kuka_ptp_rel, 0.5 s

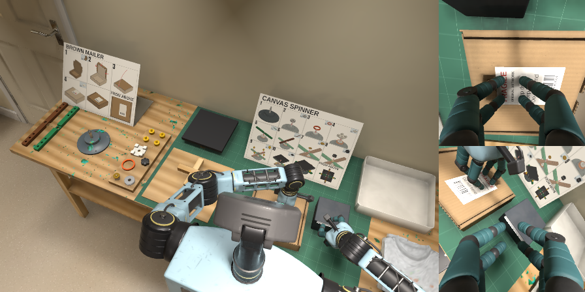R joints 33 78 -60 140 30 -50 103, 429 -192 149, 61 27 -74, 74 -54 41, 18, tips 18 -17 131, 19 17 131, -19 17 131, -19 -17 131. L joints 60 5 -75 70 56 -89 66, 488 -19 66, 2 1 -100, -100 -9 -2, 21, tips 18 19 131, 19 -19 131, -19 -19 131, -19 19 131. Torso joints 747. Base. Camera -227 -53 1270, 58 25 -78, 40 -92 0

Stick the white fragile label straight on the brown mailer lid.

R: PTP_REL {A1 -0.19, A2 0.05, A3 0.00, A4 -0.02, A5 -0.32, A6 0.33, A7 0.12}
R: GRIP(17.7)
L: PTP_REL {A1 0.66, A2 0.80, A3 0.84, A4 3.19, A5 0.50, A6 -2.41, A7 1.53}
L: GRIP(22.0)
L: SET_thumb({thumb_x 1.0, thumb_y 0.7, thumb_z -0.5})
L: SET_middle({middle_x 0.0, middle_y 0.9, middle_z -0.5})
